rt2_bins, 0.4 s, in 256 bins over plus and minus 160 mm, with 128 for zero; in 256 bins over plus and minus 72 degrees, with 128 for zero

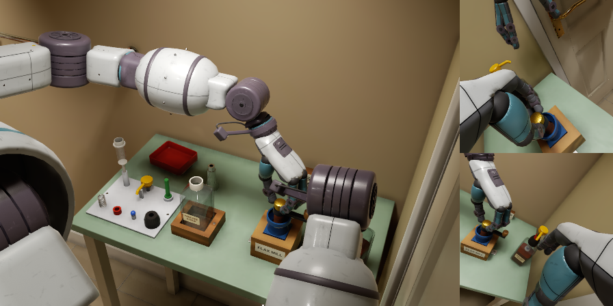R 485 -479 255, 0 0 -100, 100 0 0, 119, tips 21 -14 152, 30 130 154, 6 130 155. L 602 -293 164, -1 1 -100, 5 100 1, 18, tips 21 -40 153, 33 -79 154, 8 -78 154. Camera -100 -635 918, 65 44 -62, 57 -82 0

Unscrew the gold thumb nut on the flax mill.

0 128 128 128 128 128 128 0 128 128 128 128 128 128 128 128 128 127 127 128 128 128 181 247 128 134 130 129 124 129 128 124 130
